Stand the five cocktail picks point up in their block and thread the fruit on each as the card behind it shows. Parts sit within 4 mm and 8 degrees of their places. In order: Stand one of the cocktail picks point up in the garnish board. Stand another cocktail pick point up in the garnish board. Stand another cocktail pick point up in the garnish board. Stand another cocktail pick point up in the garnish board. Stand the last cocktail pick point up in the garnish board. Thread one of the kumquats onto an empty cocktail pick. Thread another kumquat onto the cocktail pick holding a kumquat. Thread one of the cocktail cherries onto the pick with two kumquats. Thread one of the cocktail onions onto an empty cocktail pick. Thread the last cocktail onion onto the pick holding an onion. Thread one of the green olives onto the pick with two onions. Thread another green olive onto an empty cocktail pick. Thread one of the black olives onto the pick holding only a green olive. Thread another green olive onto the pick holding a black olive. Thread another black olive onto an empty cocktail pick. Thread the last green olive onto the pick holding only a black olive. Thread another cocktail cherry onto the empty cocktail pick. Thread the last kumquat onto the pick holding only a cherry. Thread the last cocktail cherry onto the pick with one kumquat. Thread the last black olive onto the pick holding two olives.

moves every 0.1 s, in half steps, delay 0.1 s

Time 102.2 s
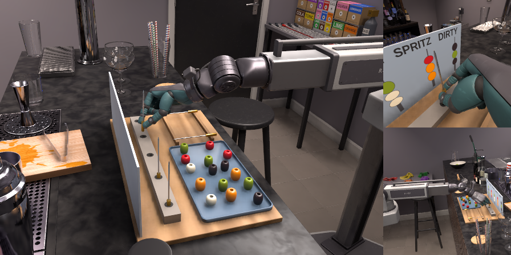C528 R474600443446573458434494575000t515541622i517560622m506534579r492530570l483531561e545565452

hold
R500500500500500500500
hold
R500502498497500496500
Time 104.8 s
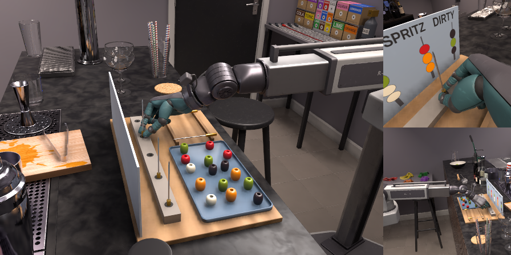C528 R474606443449572454435503576000t515540622i516561622m506535579r492530570l483531561e544569452

Rt500499499i500501500m500500499r500500499l500500501
Ri500502500l500500501
Rt500498500
Rt500495500i499506501m500500502r500501503l500500504
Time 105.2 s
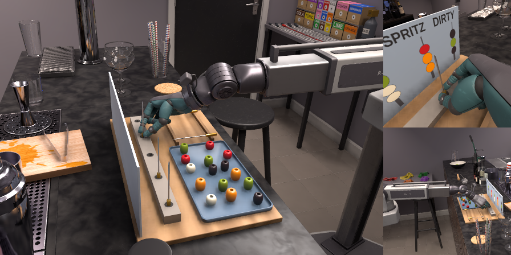C528 R474606443449572454435503576000t515539622i517562622m506535579r492530569l482531561e544569452

Rt500491500i499506501m500501503r500500505l500500505
Rt500492500i499506501m500501503r499501507l500501503
Rm500501503l500501502
Ri499501500m500501503l500501505
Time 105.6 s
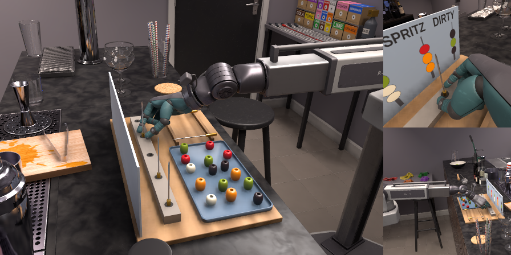C528 R474606443449572454435503576007t515530622i516569623m506536582r491530576l482532565e544569452

Ri499499500r500501502
Rm500500502
R508494509t500503500m500500503
R521484524i500497500
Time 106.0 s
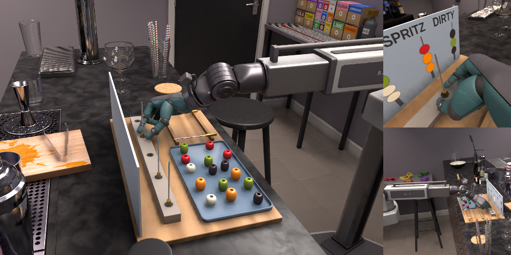C528 R475605443449572454435503576007t515530622i515568623m506536585r491531578l482532570e544569452

R532476539503502495500i500497500
R535476542508504486500i500496500
R530482539514506477500i500499500
R523490534517506472500t501506498i501495499m500499499r500499498l501500500
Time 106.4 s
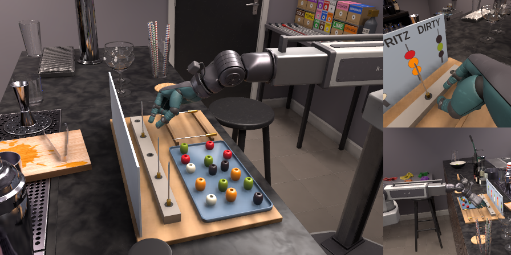C528 R481601451453577457437504578003t515533622i515565623m506536586r491531578l482532570e549564457

R518494531519508470500t501500500i500499500m500500501r500500499l500501501
R514496530518508468500t500501500i500497500m500500501
R514500528518508466500t501504499i501495499m500500498r500499497l500500499
R514500528518508466500t501510497i502489498m500498496r500499496l501499496
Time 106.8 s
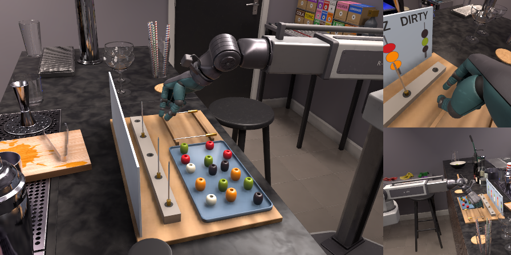C528 R486601459472592472444508582000t515535621i516561622m506536587r491531578l482532570e543554457

R512500528520508468500t500497501i500502500m500501500r501500500l500500501
R512500528520508468500t499494502m500501502r500501501
R511500526518508468500l500501502
R512502528518510468500l500501501
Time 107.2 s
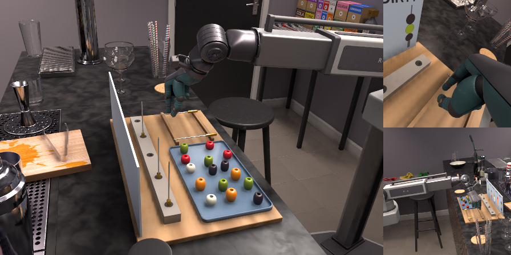C528 R490601465490598484450509586000t515534622i516561622m506536586r492532578l482532570e537551456

R512502528520510468500
R512502528520508468500
R511502526518508468500
R511502526518508468500
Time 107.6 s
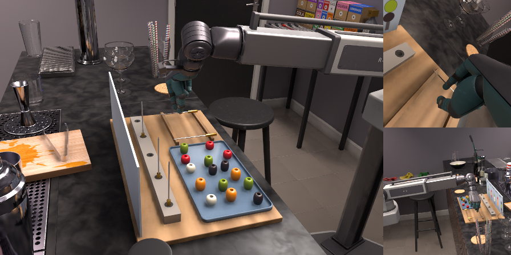C528 R494601472513599498457508590002t515533622i516563622m506536587r491532578l481533570e528550454

R512502528518508468500l501500501
R512504528518508468500
R514506528518508468500
R514508528518508468500
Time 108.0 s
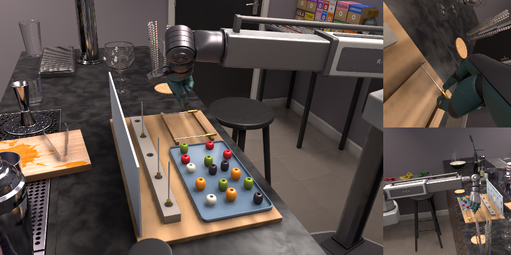C528 R498601479538592510465504594002t515532622i516563622m506536587r491532578l482532570e516553454

R511514526517508470500
R509524525515508473500
R505524517512504479500
R502512508506502491500
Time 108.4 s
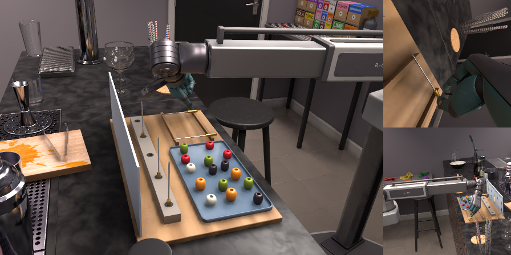C528 R501605484555582517470500596002t515532622i516563622m506536587r491532578l482532570e510559454

hold
hold
R500516500500498500500
R500530502
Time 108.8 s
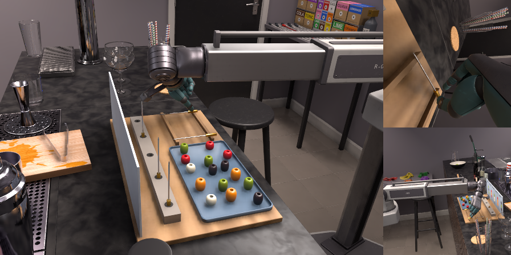C528 R501606485556581518471500596002t515532622i516563622m506536587r491532578l482532570e508562454

R500524502500498500500
R500508500
hold
hold
Rt500502500i500498500
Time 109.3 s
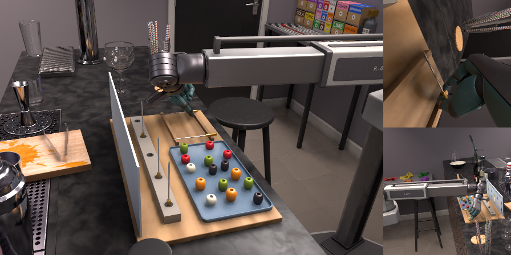C528 R501610485556581518470500595002t515532622i516563622m506536587r491532578l482532570e509566455

Rt500506500i500495499
hold
Rt500505500i501496499
Rt500505500i501496499
Rt500501499i500499500
